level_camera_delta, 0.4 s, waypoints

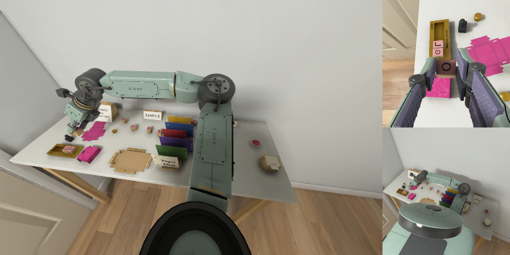R -458 357 361, -69 73 -1, 15 16 98, 27. Base. Camera 504, 0 71 70, 100 0 0

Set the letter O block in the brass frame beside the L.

R402519486499498501474 B500500500
